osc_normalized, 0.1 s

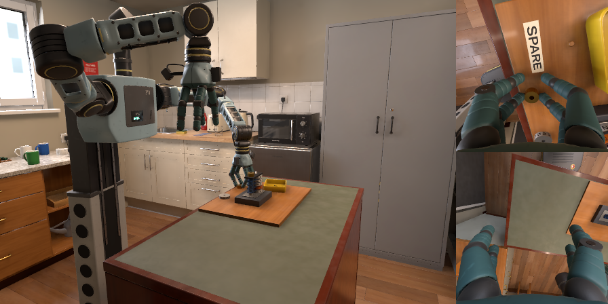R 482 -338 1200, 0 0 -100, 0 100 0, 112, tips 19 -66 131, 19 66 131, -19 66 131, -19 -66 131. L 448 236 889, 0 0 -100, 92 -40 0, 23, tips 19 21 131, 19 -19 130, -19 -20 131, -19 19 131. Base. Camera 737 -995 1253, -27 95 -18, 96 27 -1

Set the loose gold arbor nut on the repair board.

[0.000, 0.000, 0.000, 0.000, 0.000, 0.000, -1.00, 0.000, 0.000, 0.000, 0.000, 0.000, 0.000, 0.000, 0.000, 0.000, 0.000, 0.000, 0.000, 0.010, -0.028, 0.110, 0.000, 0.000, -0.069, 0.40, 0.000, 0.000, 0.000, 0.000, 0.000, 0.000, 0.000, 0.000, 0.000, 0.000, 0.000, 0.000, 0.000, 0.000, 0.000]
